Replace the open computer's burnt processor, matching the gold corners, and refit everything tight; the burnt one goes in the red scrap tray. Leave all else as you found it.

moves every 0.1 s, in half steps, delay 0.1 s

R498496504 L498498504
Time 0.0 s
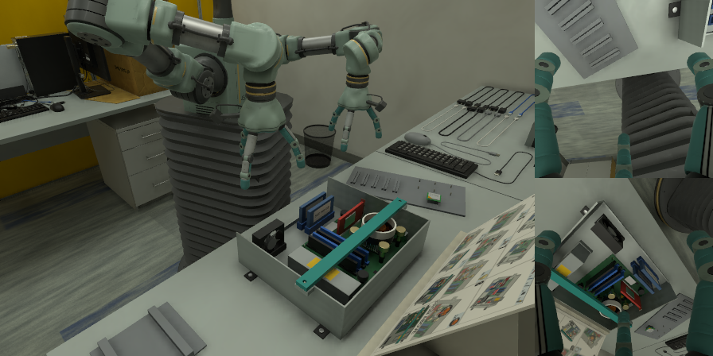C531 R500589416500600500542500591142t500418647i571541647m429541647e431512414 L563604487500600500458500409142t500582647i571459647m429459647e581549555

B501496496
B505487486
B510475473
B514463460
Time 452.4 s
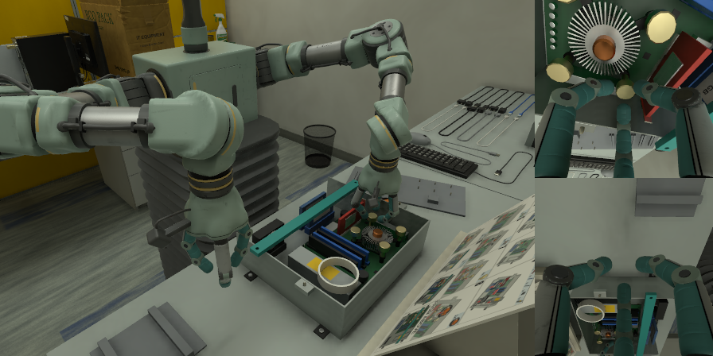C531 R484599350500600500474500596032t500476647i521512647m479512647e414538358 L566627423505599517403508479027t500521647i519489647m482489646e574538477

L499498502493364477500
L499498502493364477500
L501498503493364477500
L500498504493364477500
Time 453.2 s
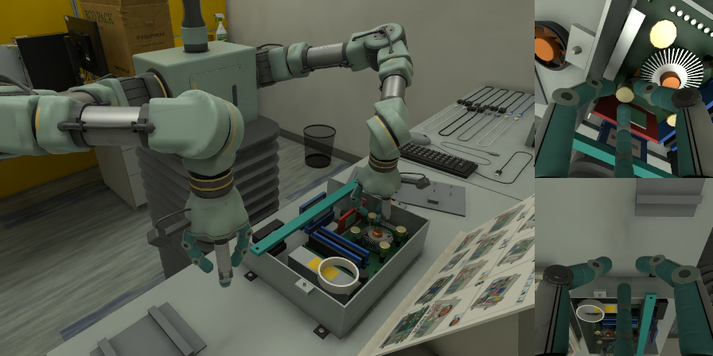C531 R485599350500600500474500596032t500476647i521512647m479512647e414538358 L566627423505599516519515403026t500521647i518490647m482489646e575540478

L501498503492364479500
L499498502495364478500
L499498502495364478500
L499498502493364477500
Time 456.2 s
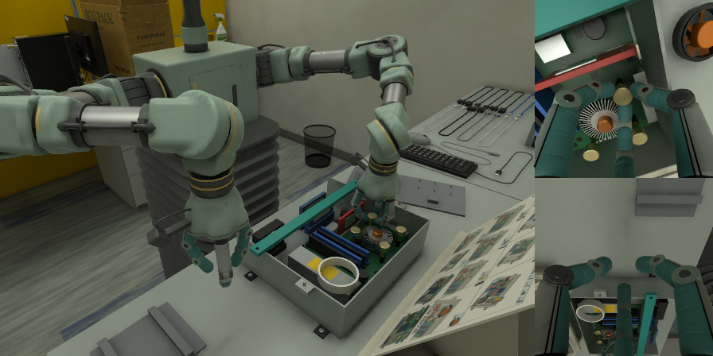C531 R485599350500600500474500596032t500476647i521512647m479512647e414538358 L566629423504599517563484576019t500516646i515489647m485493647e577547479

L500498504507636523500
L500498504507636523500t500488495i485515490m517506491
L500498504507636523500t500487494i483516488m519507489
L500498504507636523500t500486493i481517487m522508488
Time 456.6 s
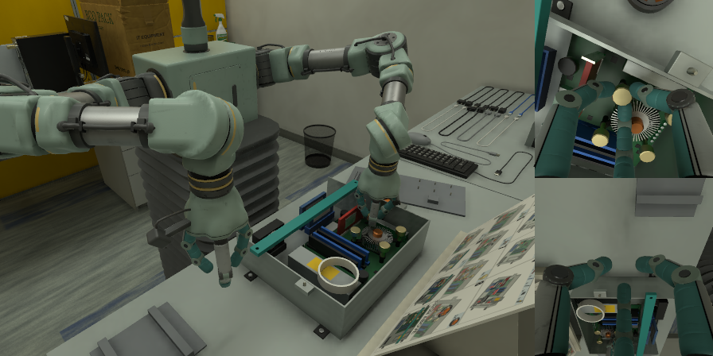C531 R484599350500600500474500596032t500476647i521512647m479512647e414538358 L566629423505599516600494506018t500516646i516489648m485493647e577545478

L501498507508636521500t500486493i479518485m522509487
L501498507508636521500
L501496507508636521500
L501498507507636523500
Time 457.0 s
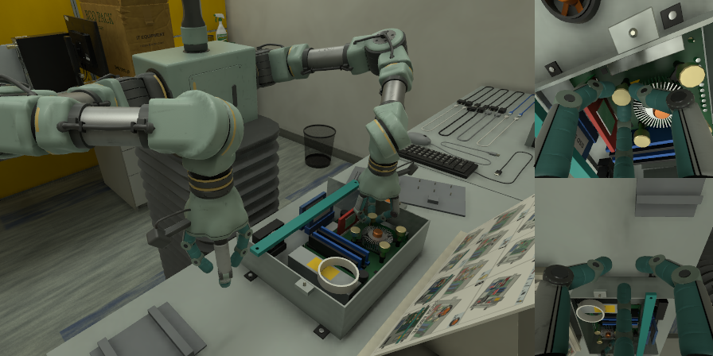C531 R484599350500600500474500596032t500476647i521512647m479512647e414538358 L566629423505599516573507432018t500515645i516489648m485492646e576543478

L503498508509636524500
L504498506509636522500i480518485m524508486
L504498506508636521500
L506498507508636521500
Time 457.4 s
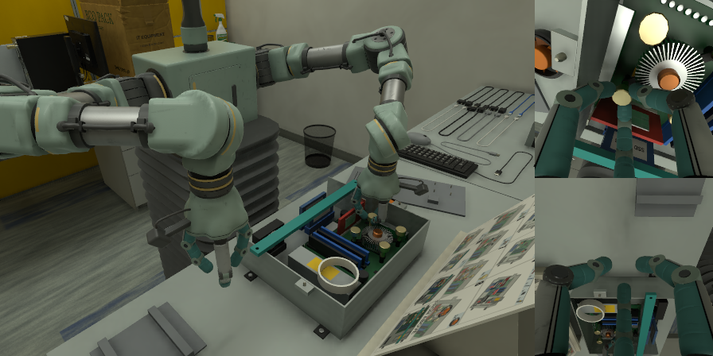C531 R484599350500600500474500596032t500476647i521512647m479512647e414538358 L566629423504599516499516401018t500515645i515489647m485492647e575542477

L506498507507636523500
L506498505508636521500
L506498505508636521500
L506498505508636521500i481517486m525507485
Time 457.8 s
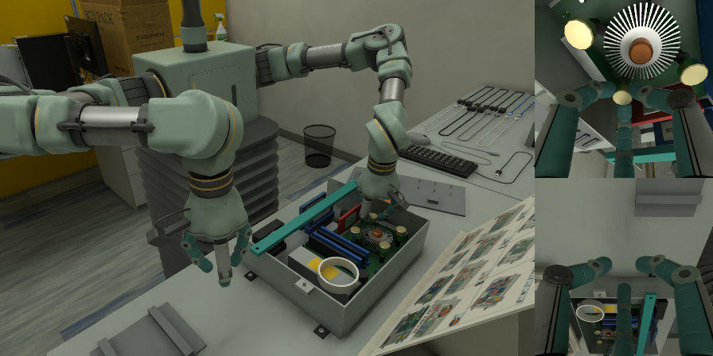C531 R484599350500600500474500596032t500476647i521512647m479512647e414538358 L566629423504599516433514427018t500515645i515490647m485492647e575541477

L505498503508636521500
L505500503508636521500
L504500502508636521500i481515488
L504500502508638521500
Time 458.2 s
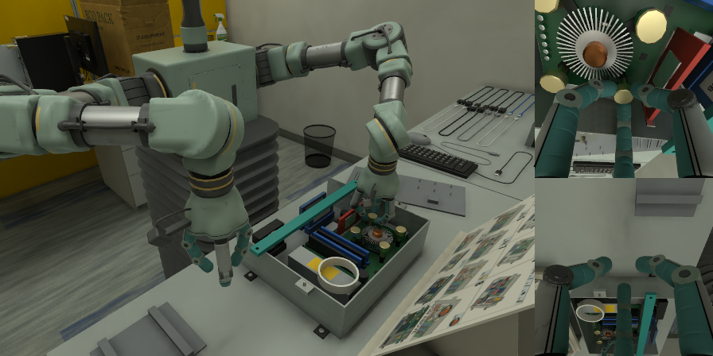C531 R485599350500600500473500596032t500476647i521512647m479512647e414538358 L566629424504599516400503509018t500517646i516492646m486492647e575540477

L502500501508638521500
L502500501507636523500i480513488m522508486
L501500503505612518500
L501500503504568511500t500483492i479511489m521508488
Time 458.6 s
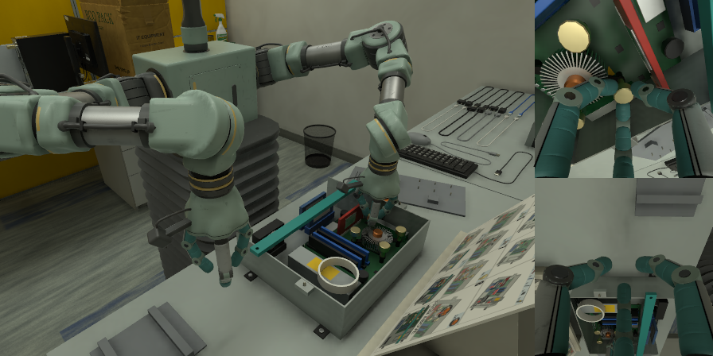C531 R485599350500600500473500596032t500476647i521512647m479512647e414538358 L566629423504599516439490578018t500518647i517494646m487491646e574539476

L501498503503530504500
hold
Li478510488m519509488
hold
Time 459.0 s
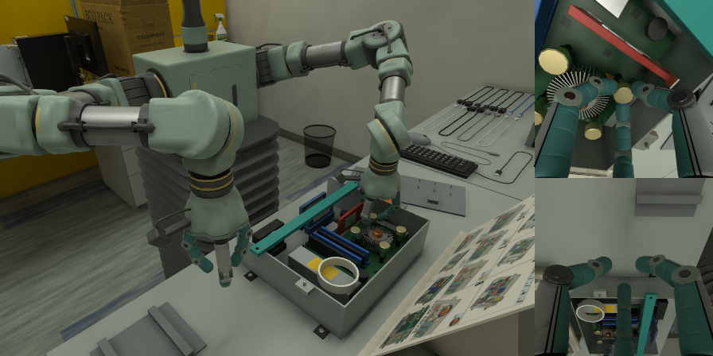C531 R484599350500600500474500596032t500476647i521512647m479512647e414538358 L566629423504599516466486593018t500518647i517494646m488491646e574539476

Lt500491496i488505495m510505495
Lt500499500i500501500m501500500
Lt500501500i501500500m499499500
L498500504t500503500i502499500m498498500
L498500504t500503499i502499499m498498499
Li502499500m498499500
Li501499500
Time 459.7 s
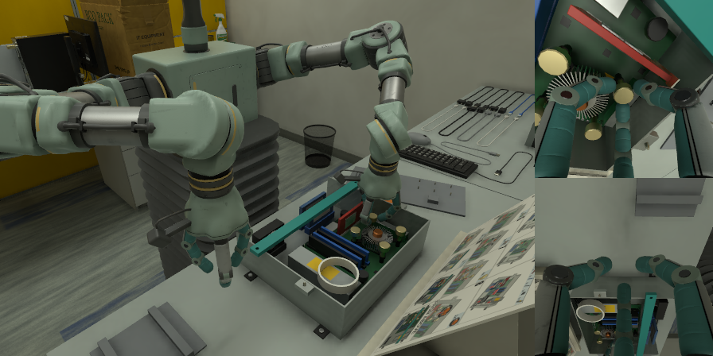C531 R485599350500600500474500596032t500476647i521512647m479512647e414538358 L566629423505599517466486593025t500522647i520492646m485490646e574539476

Li499499500m498499500
L499494502497476496500i498498500m498500500
L499490502496432489500t500499500m498500501
L501486503495390482500m498500501
L500486504495368478500i499499500
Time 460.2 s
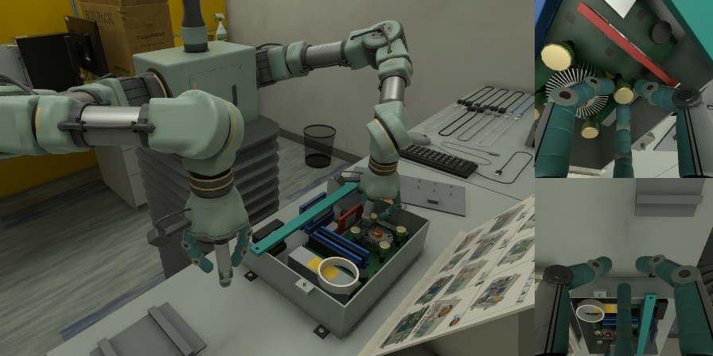C531 R485599350500600500473500596032t500476647i521512647m479512647e414538358 L566629423504599516453488587027t500522647i519490646m483489646e574539476

L500490504493362477500e499500497
L498494504493362477500e499502497
L498496504493360477500
L500498504493360477500m498500500
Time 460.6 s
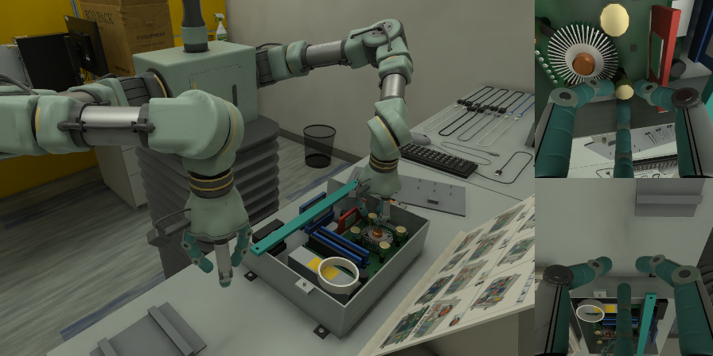C531 R484599350500600500474500596032t500476647i521512647m479512647e414538358 L566627423505598517404500527026t500521647i519489646m483489646e574538477

L501498503493360477500
L501498503493360477500
L499498502493360477500
L498498504493360477500
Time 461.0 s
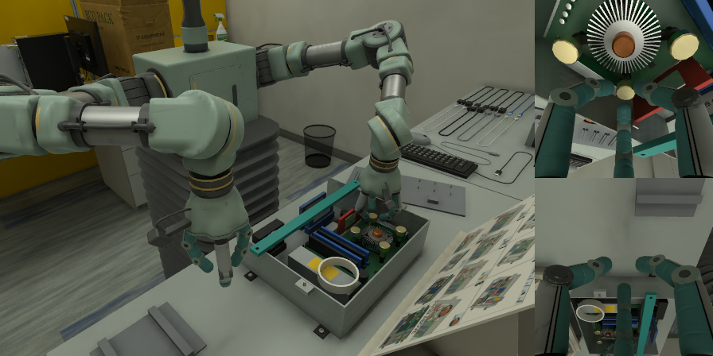C531 R485599350500600500474500596032t500476647i521512647m479512647e414538358 L566627423504599517416513447027t500521647i519489646m481489646e574539477

L498498504494360475500
L500498504494360475500
L501498503493360477500
L501498503493360477500
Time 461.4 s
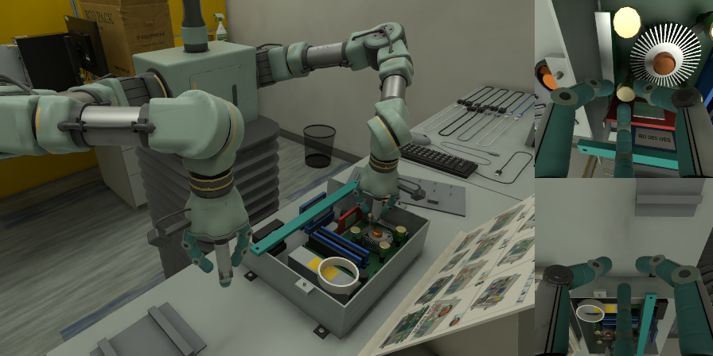C531 R485599350500600500474500596032t500476647i521512647m479512647e414538358 L566627423504598517486517403027t500521647i519489646m481489646e575540477

L500498504493360477500e501506498
L500498504493360477500
L498496504493360477500
L499498502493360477500
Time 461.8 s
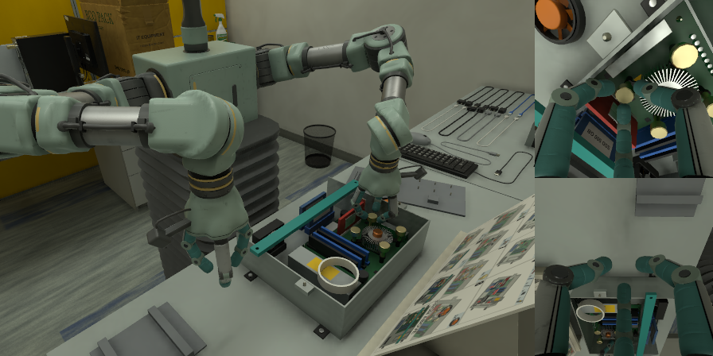C531 R485599350500600500474500596032t500476647i521512647m479512647e414538358 L566627423504599517564510424026t500521647i518490646m481489646e575541478

L499498502493360477500
L501498503493360477500
L501498503493360477500
L498502504493360477500
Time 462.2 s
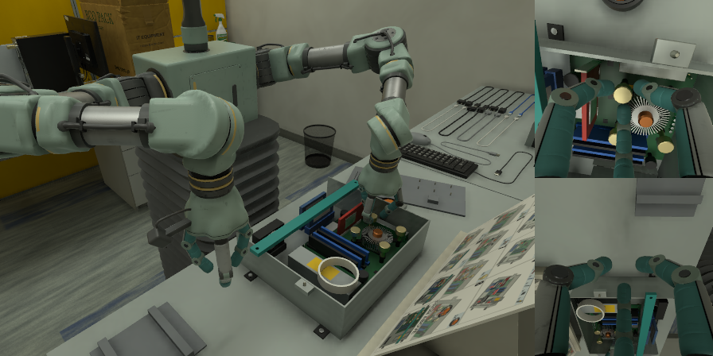C531 R485599350500600500473500596032t500476647i521512647m479512647e414538358 L567627423504599516600496497027t500521647i518490646m481489646e576542478

L498506504493360477500
L498510504495360478500
L501508503496386480500
L501506503497430488500
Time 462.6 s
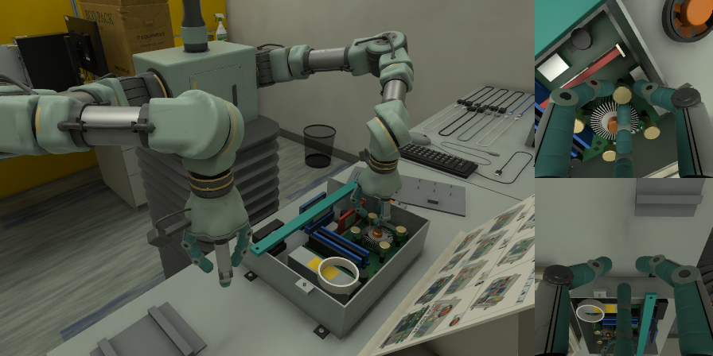C531 R485599350500600500474500596032t500476647i521512647m479512647e414538358 L566628423504599516568485572027t500521647i518490646m481489646e577545479

L501500503498470495500
hold
hold
hold
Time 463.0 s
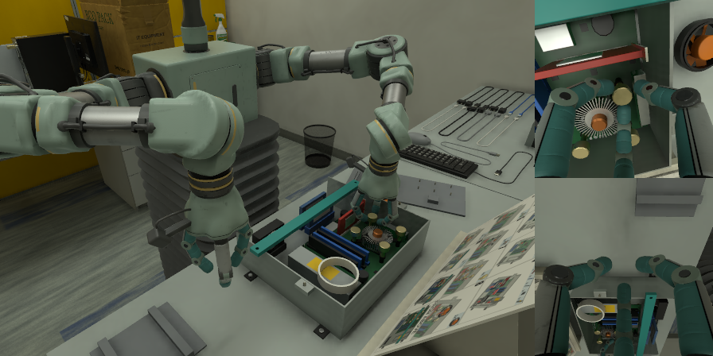C531 R484599350500600500474500596032t500476647i521512647m479512647e414538358 L566629423505599517542483589027t500521647i519489646m481489646e577547479

Lt500494500i496502500m504502500
hold
Lt500494500i500499500m504502500
Lt500499500i501499500m504502500
Lt500496498i495503498m503502498
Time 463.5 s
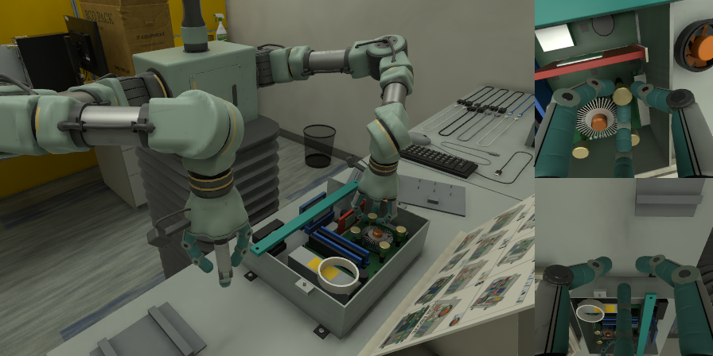C531 R484599350500600500474500596032t500476647i521512647m479512647e414538358 L566629423504599517542483589022t500517647i518490647m484491647e577547479

Lt500490495i487508494m510506494
Lt500487494i482510491m514508492
hold
L499496502500524504500i484509492
L499496502502564510500
L499496502503602517500
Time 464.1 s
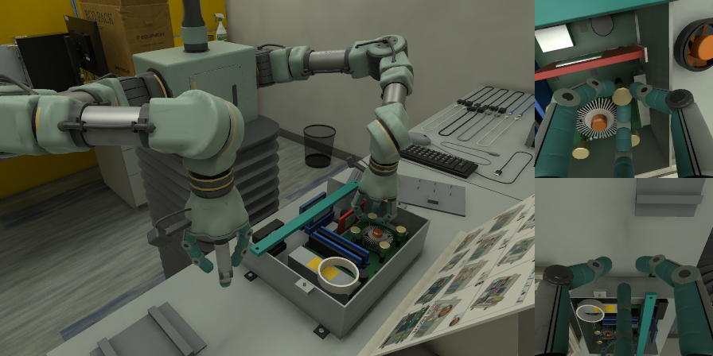C531 R485599350500600500474500596032t500476647i521512647m479512647e414538358 L566630424504599517545483588018t500516647i517490646m486492646e577547479

L499496502506622520500
L499498502506628520500
L498498504506630520500i486511492m514506493
L498498504506630520500
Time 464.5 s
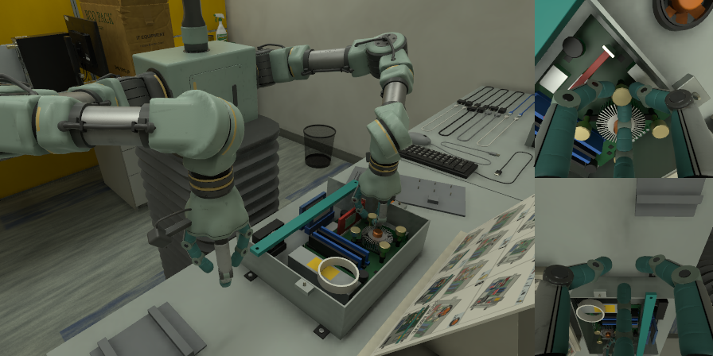C531 R485599350500600500474500596032t500476647i521512647m479512647e414538358 L567630423504599516590489542018t500515646i516489647m485492646e577545478

L498498504508630521500
L499498506508630521500t500488494i484513490m517507492
L499498506507630523500t500486493i482515488m519508490
L499498506507630523500t500485492i480516486m521509488
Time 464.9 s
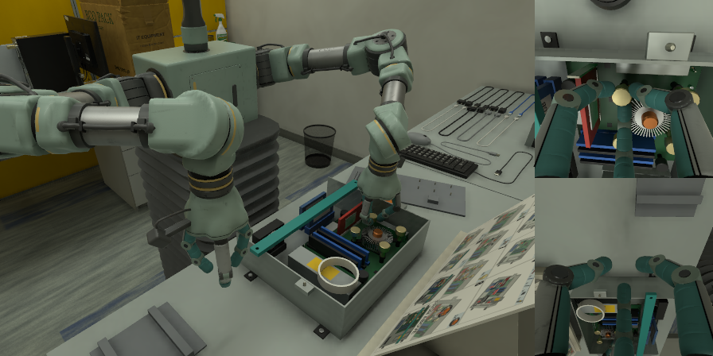C531 R484599350500600500474500596032t500476647i521512647m479512647e414538358 L566630423505599516594501466018t500515646i516489647m485492646e576543478

L501498507508630521500
L501498507508630521500t500486493
L501496507508630521500
L503496508508630521500m522508487
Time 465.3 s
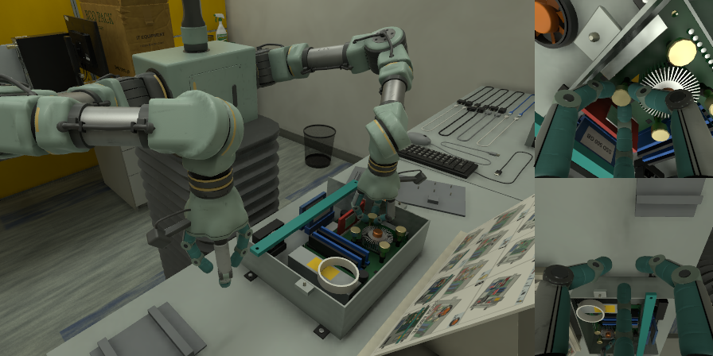C531 R484599350500600500474500596032t500476647i521512647m479512647e414538358 L566630423505599516543512410018t500514645i516489647m485492646e576542477

L503498508508630521500
L503498508507620519500
L506498507506600516500
L506498507505584513500i482517487m524507487
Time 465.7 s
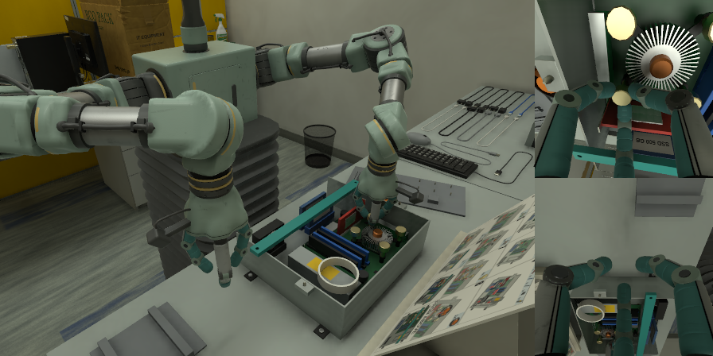C531 R484599350500600500474500596032t500476647i521512647m479512647e414538358 L566630423505599516467516407018t500514646i515489647m484492647e575541477

L506498505506574512500
L506498505506570512500
L506498505506570512500
L506498505504570511500
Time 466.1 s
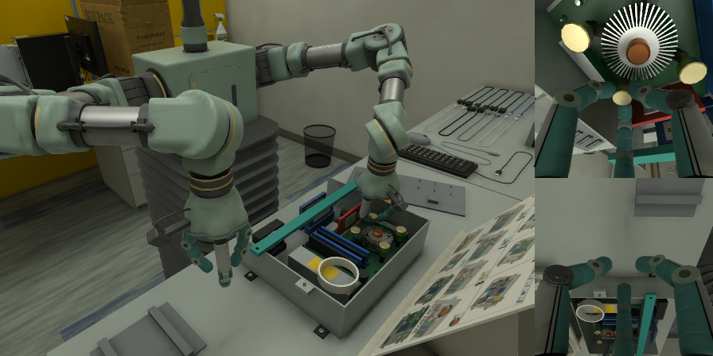C531 R484599350500600500474500596032t500476647i521512647m479512647e414538358 L566629423504599516427514433018t500515646i515490646m484492647e575541477

L506498505504570511500
L506498505505570509500i483517488m525506485
L506498505505570509500
L505498504505562509500
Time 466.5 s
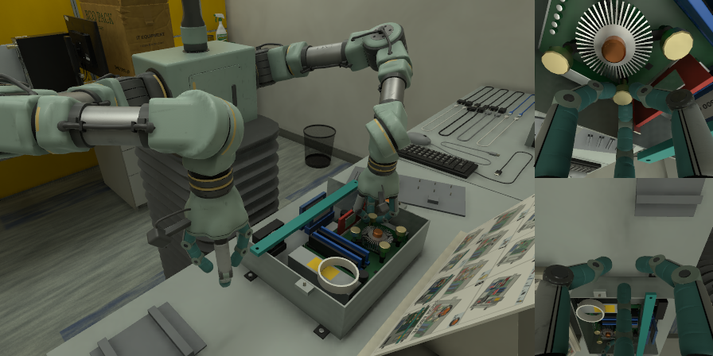C531 R484599350500600500473500596032t500476647i521512647m479512647e414538358 L566629423504599516405509469018t500515646i514490646m484493647e575540477

L505498503504548506500i484517488m526504485
L505498503502534505500
L501498503500500500500
Lt499485493i486518489
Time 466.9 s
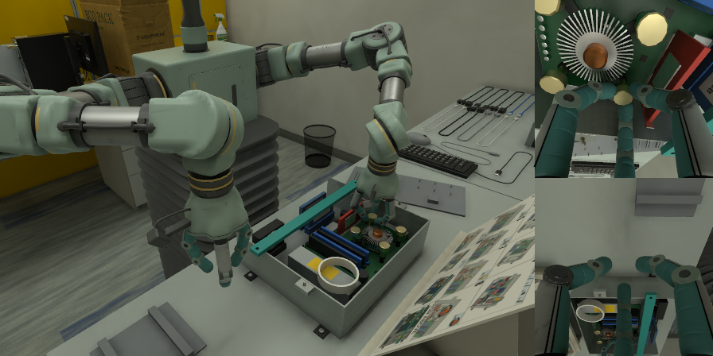C531 R484599350500600500473500596032t500476647i521512647m479512647e414538358 L566629423504599516400505498018t500516646i514490646m484493647e574540477

hold
L501498503
hold
Lt499486493i485515489m525505485
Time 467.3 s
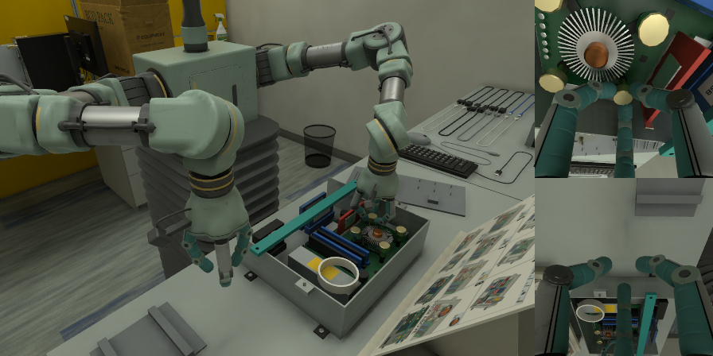C531 R485599350500600500473500596032t500476647i521512647m479512647e414538358 L566629423504599516400504495018t500516646i515490646m484493647e575540477

Lt500493497i493508496m512503494
Lt500501500i500501500m499500500
Lt500502500i501500500m499499500
Lt500503500i503499500m498498500
Lt500503500i503499500m498498500
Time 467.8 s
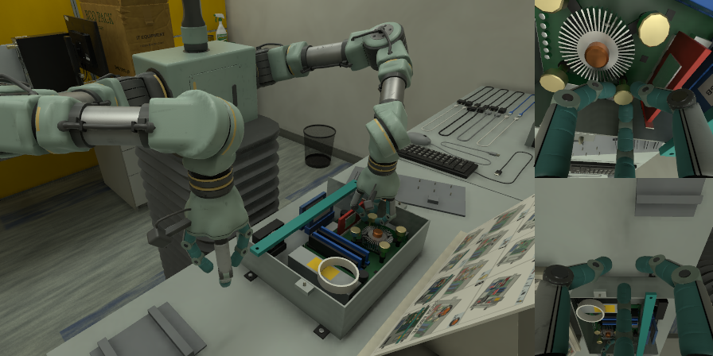C531 R485599350500600500474500596032t500476647i521512647m479512647e414538358 L566629423504599516400505495021t500518647i515489646m482493647e575540477

hold
Li501500500
Lt500501500m500498500
L499486502498498499500t500501500
L502466501498494499500i501500501
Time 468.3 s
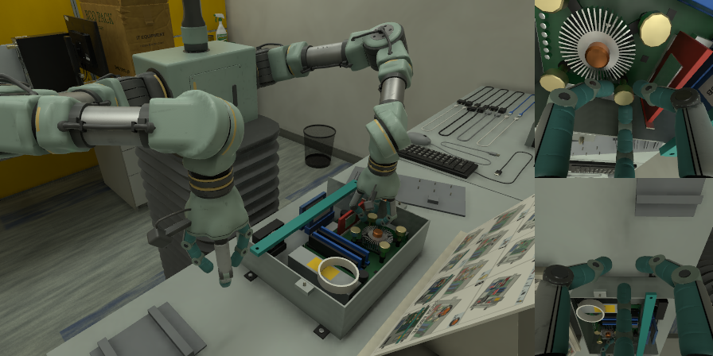C531 R485599350500600500474500596032t500476647i521512647m479512647e414538358 L566630423504599516400505495027t500521647i518489646m480491647e574540477

L511454492493468492500t500501500m500499499
L524454478484434482500
L535466468477402474500
L543480461470384470500
